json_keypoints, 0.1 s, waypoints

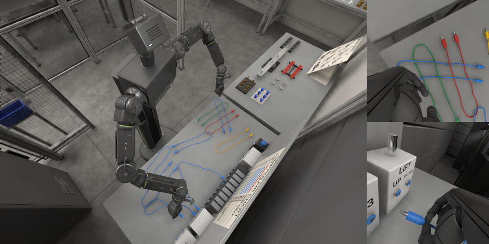R 492 -492 73, 35 -9 -93, -26 -97 0, 0, tips 14 32 90, 16 45 92, 5 38 54, -9 36 48, -18 35 44. L 369 343 136, 10 -93 -36, -29 -37 88, 10, tips 15 -23 90, 14 -56 92, 5 -37 62, -8 -34 55, -18 -33 50. Base. Camera 483 -466 1160, -21 42 -89, 88 48 2
{"right": {"points": [449.7, -481.0, 184.6, 494.1, -482.7, 72.7, 489.0, -502.0, 72.8], "thumb": [14.2, 32.0, 90.3], "index": [16.2, 44.8, 92.0], "middle": [5.4, 37.6, 53.8], "ring": [-8.8, 35.6, 48.1], "little": [-18.3, 34.6, 43.8]}, "left": {"points": [357.3, 454.5, 179.5, 364.8, 337.5, 149.5, 373.6, 348.9, 122.8], "thumb": [14.6, -23.3, 90.0], "index": [14.5, -55.5, 91.8], "middle": [5.4, -36.9, 62.2], "ring": [-8.0, -33.9, 55.2], "little": [-18.2, -33.0, 50.1]}, "base": [0.0, 0.0, 0.000]}

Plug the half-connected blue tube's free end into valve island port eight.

{"right": {"points": [451.8, -465.0, 209.6, 496.9, -447.7, 99.3, 491.1, -467.1, 95.7], "thumb": [15.4, 36.5, 88.7], "index": [16.8, 40.4, 89.4], "middle": [5.4, 37.6, 54.6], "ring": [-9.0, 35.5, 47.3], "little": [-17.9, 34.9, 43.5]}, "left": {"points": [357.4, 454.5, 179.4, 364.7, 337.3, 149.9, 373.9, 349.1, 122.1], "thumb": [15.0, -22.3, 90.8], "index": [13.9, -55.3, 91.3], "middle": [5.4, -37.0, 62.4], "ring": [-8.2, -33.8, 54.0], "little": [-18.1, -33.1, 49.5]}}
